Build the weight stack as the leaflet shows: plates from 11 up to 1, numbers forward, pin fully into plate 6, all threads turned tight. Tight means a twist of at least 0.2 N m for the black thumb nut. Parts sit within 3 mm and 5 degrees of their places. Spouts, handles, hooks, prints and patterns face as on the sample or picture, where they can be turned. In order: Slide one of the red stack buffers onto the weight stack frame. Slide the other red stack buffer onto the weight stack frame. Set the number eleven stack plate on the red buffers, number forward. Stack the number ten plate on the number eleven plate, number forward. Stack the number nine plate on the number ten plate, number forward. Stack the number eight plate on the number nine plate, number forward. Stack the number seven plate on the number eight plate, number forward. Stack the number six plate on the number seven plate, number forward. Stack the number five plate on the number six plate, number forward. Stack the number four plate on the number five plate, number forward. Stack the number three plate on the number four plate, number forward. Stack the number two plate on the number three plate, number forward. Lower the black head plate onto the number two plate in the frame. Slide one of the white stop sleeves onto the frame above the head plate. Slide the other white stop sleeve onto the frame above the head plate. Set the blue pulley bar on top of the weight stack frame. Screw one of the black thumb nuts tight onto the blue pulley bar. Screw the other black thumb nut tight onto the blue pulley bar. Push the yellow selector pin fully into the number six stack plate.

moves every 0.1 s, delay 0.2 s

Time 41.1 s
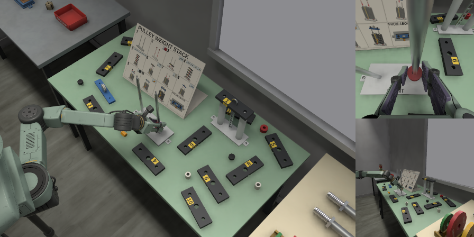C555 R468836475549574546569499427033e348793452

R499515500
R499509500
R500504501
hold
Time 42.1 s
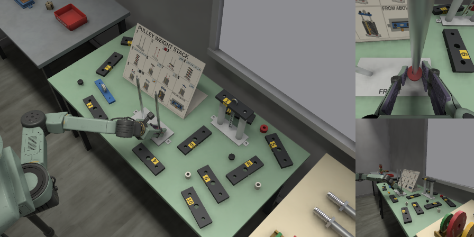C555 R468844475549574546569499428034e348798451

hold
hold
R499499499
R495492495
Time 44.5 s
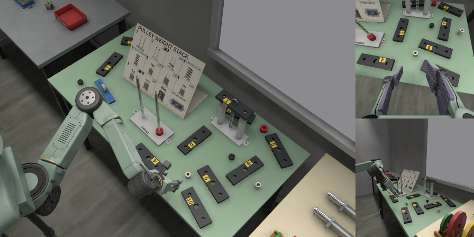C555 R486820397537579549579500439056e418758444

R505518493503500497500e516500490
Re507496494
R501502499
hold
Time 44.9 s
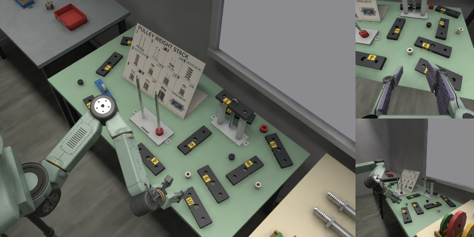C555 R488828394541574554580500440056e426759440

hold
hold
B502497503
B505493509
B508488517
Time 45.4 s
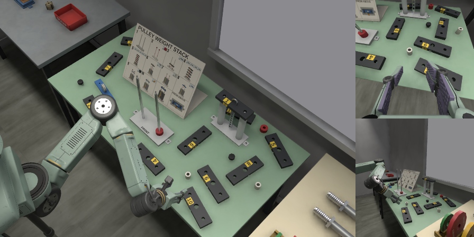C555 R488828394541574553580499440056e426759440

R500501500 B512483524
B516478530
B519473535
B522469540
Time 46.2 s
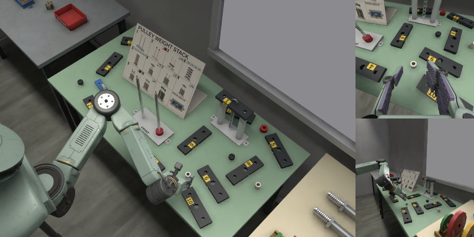C555 R497828412531574559589499454056e428759447

B531458558
B532457560
B532457558
B532457558
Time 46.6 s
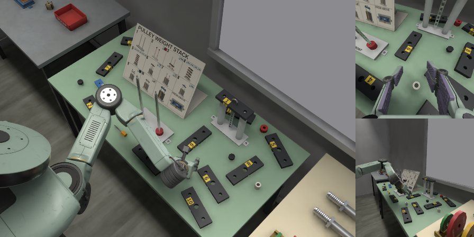C555 R503828431521574564595499470056e429759454

B531458558
B529461555
B528463552
B526465548
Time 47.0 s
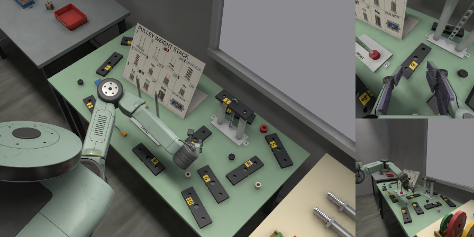C555 R506828450509574566599500486056e428759461

B523468543
B520472537
B517476532
B513481526
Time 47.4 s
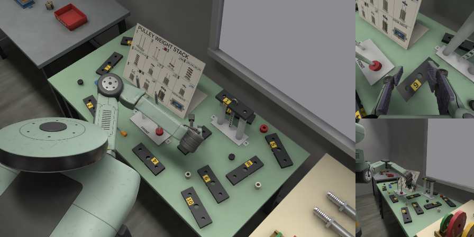C555 R505828466500574567600499500056e427759466

B510485520
B507490513
B503495506
hold
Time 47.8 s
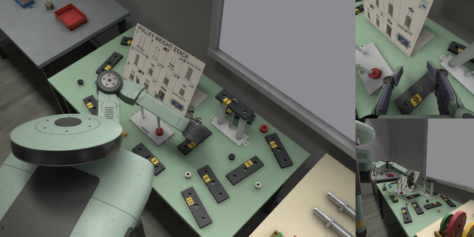C555 R504828475496574567600499507056e427759469

hold
hold
hold
hold
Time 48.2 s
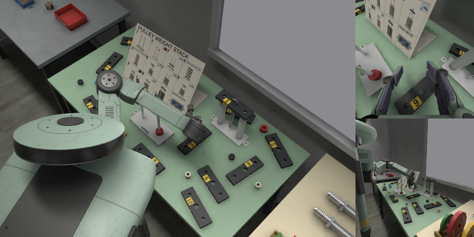C555 R504828475495574567600499508056e427759469

R504491497
R510483494499499500500
R525482486496498500500e527486499
R540486478495498500500e547481497
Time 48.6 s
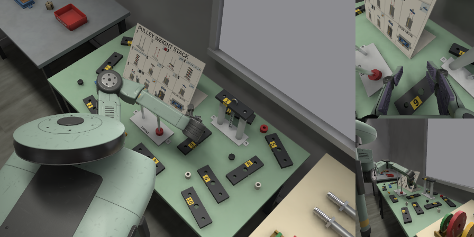C555 R505826474495574567600500508056e428758469

R553492471495497499500e562490496
R557498468497496499500
R559503468499496500500e573497485
R560504470502497501500e575493476
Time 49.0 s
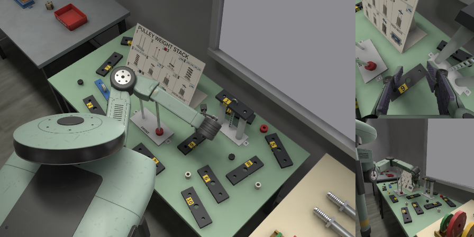C555 R522821465493579561599499512056e452754467

R562505472505497500500
R561507477506497500500
R562509490505498501500e561504463
R564510503504498501500e554506462
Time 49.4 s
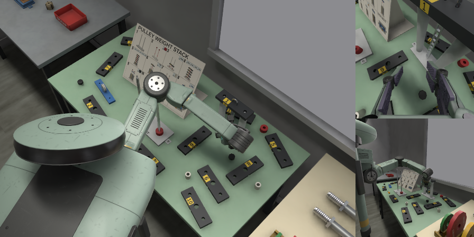C555 R547823453489576564598500517056e482754456

R560510521503498499500
R555512535501498499500
R548513546499499499500
R541513548499500499500
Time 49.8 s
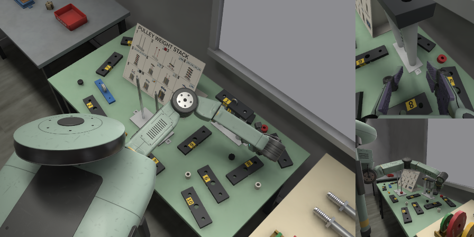C555 R573827456484573567598501522056e502760442

R532515542499500498500
R525518534
R515518522500501499500
R507515512
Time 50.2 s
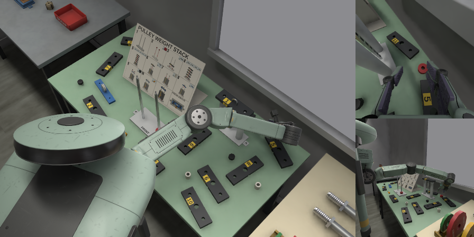C555 R589833473483574565597501525056e512772432

R502509506
hold
hold
hold
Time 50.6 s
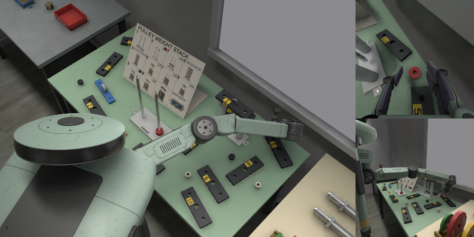C555 R592838477484574565597500524056e514776429

R499509503
R498519504
R498524505
R499520504
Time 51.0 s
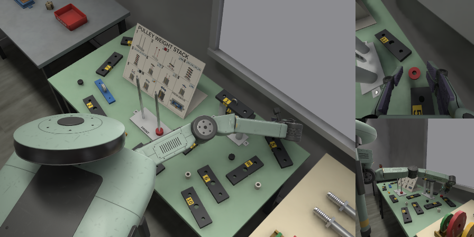C555 R592840478484574565597500524056e514778429

R499512502
R500505501
R500502500
hold
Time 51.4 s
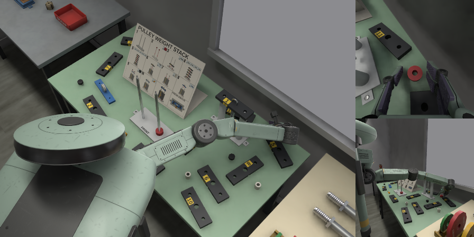C555 R592847479484574565597500524056e514781429

R500500500500500500460
R500500500500500500460
R500500500500500500460
R500500500500500500460
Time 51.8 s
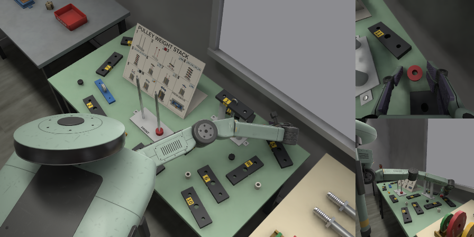C555 R591847479484574565597500524055e514781429

R500500500500500500460
R500500500500500500463
hold
hold
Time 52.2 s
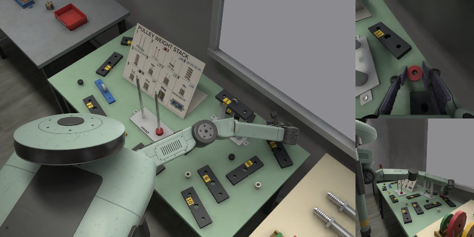C555 R591847479484574565597500524035e514781429

hold
hold
hold
hold
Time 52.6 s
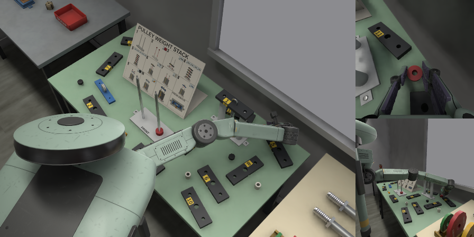C555 R591847479484574565597500524034e514781429

R500489500
R499477500
R496464503
R492455507500501500500
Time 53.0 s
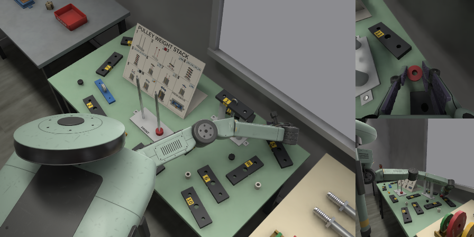C555 R592845479484574565597500523034e513778430

R486447512501502500500
R480441517501503500500
R475441519501504501500
R470442521502505501500
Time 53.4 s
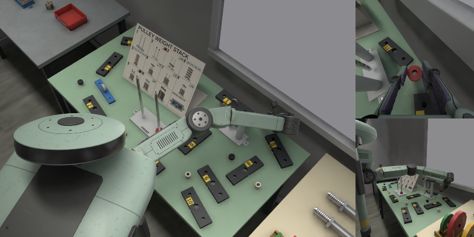C555 R587825483486573566598499521034e505764439

R465447520503507501500e454462528
R458451520504510501500e444464530
R451460517505514501500e432477535
R444466516506516501500e421491537
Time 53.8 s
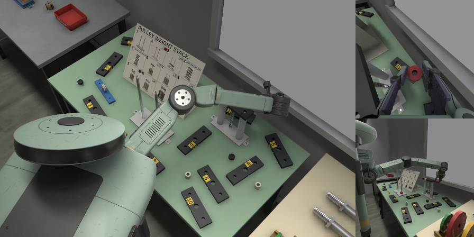C555 R574802491492571570599499512034e486747451

R441474515507518500500e414502534
R439480513507520500500e409508526
R437485511507521499500e401513517
R436488510507522498500e396512504
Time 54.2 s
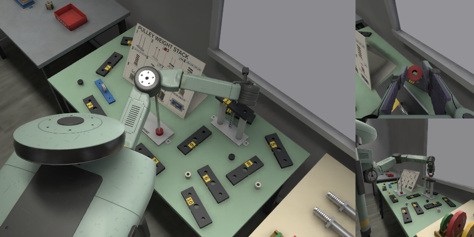C555 R548788497513563576598500483034e450746465

R436490508506523497500e392513490
R434490506505525498500
R434489505503527498500
R436488504502528499500
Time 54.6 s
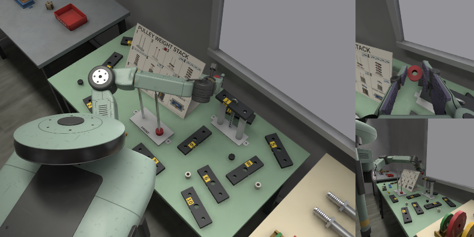C555 R524784500537556574590500456034e406752462

R440486502500527499500
R445485501499526500500
R450484501499525501500e459518460
R451483501498525502500
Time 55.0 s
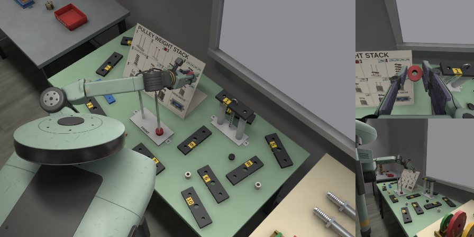C555 R498779501562555556567500425034e372761441

R452482499497526503500
R451482498497529506500
R448480496497531508500
R448480495498532509500
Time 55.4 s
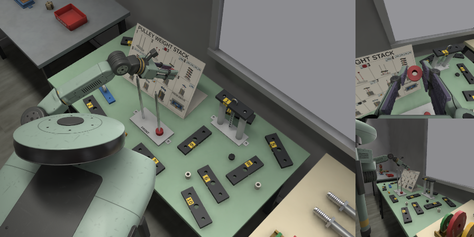C555 R478772500575559529535500406034e364772434

R450482495499531510500
R455488495500528509500
R463494496500523507500
R474502498500516505500
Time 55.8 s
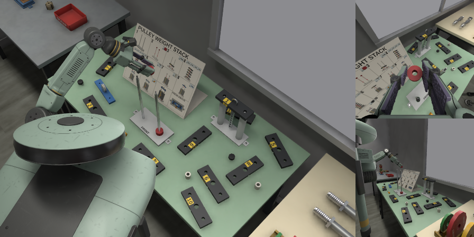C555 R457764498572569495492501400034e369769439

R486507500500509503500
R494507500500504502500
hold
hold
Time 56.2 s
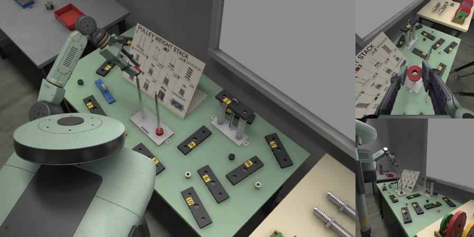C555 R447765497565574481473500404034e371768441

hold
R502506500
R505511499
R504514499
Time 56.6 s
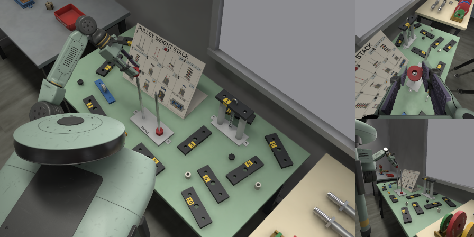C555 R447766497564574481472500404034e371769441

R501514500
R500515500
R500516500
R500522500
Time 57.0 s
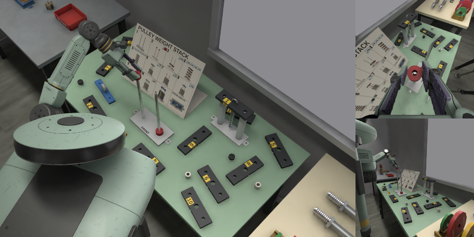C555 R448772497564574481472500404034e370773441

R500530500
R500537500
R499543500
R499548500
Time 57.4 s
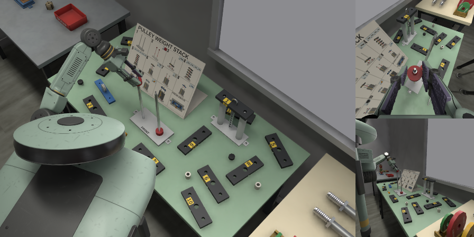C555 R448784497564574481472500404034e368780439

R500548500
R500547500
R500547500
R500548500e499523491
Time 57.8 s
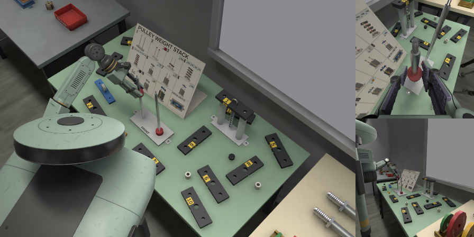C555 R448804497565574481472500404034e367793436

R500548501
R499548500
R500547500
R500544500
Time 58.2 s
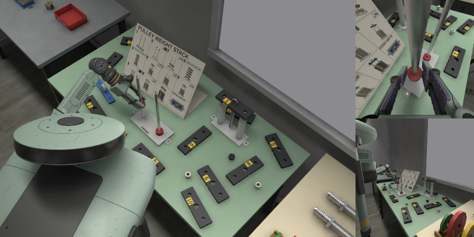C555 R448824497565574481472500404034e367803432

R500540500
R499530500
R500521500
R500514500
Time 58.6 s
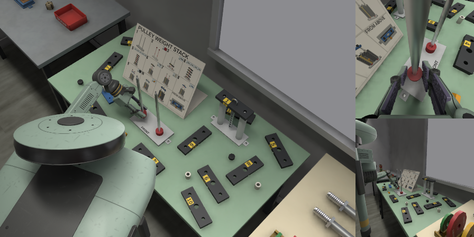C555 R448840497565574481472500404034e368811429

R500509500
R499504500
hold
hold
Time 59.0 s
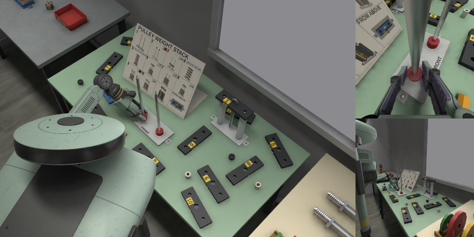C555 R448844497565574481472500404034e369813428

R500502500500500500514
hold
R500500500
hold
R499498500
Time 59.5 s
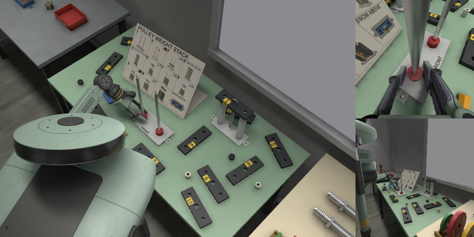C555 R448845497565574481472500404046e369813428

R493492502
R485484504500500500526
R479474507
R477465509
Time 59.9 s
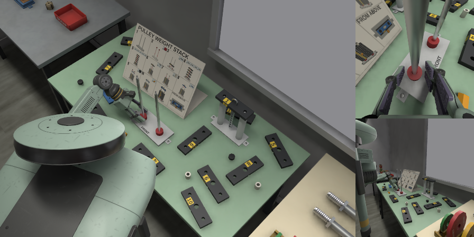C555 R446843497565574481472500404048e368811428

R478453510
R480445511500501501500
R481438511
R484439511500500501500
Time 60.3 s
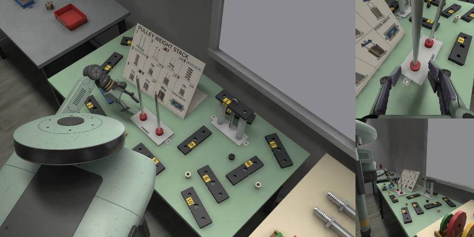C555 R437826501565574481472500404072e366800431

R487439511
R490436512500500501500e506455516
R496438512501500502500e508446515
R504438514501501504500e514442515
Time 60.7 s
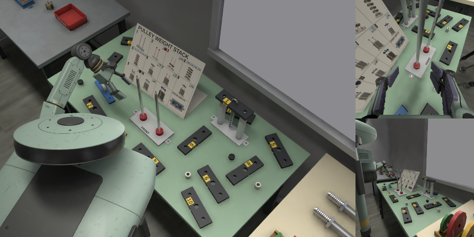C555 R431800505563575481472500404074e367784437

R516443515502501505500
R529452516502501506500e528453519
R543468515502500508500e532456519
R554481514503500510500e536464520
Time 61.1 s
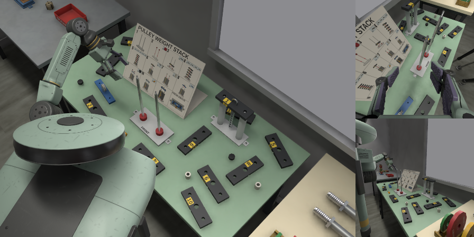C555 R436773512558580482471500404074e375761445

R560494511504501510500e537477521
R563501509504501509500e538484521
R563506505503501507500e538489520
R563508503503501506500
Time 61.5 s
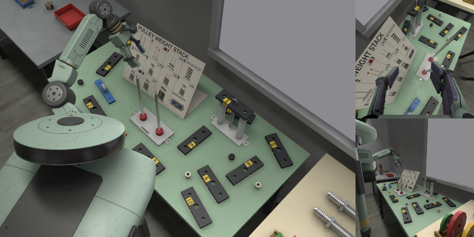C555 R457769517547587485469500405074e391749454

R565509500502502506500
R563510499502502506500e545499518
R564511497502502505500
R562512496502502504500
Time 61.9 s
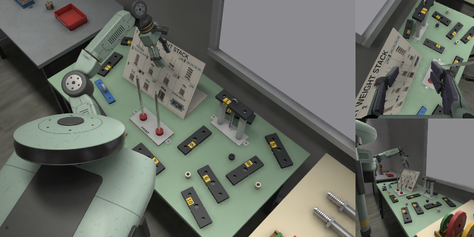C555 R484771518538592486467499406074e410747461

R564512494502502503500
R563513493502502503500
R563514492502503503500
R563516492502503503500
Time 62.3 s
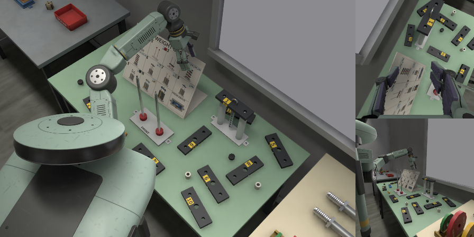C555 R510776516531594487464499407074e430747466

R562519491502503503500
R559522491503502504500
R557527491503503504500
R556533491503503505500
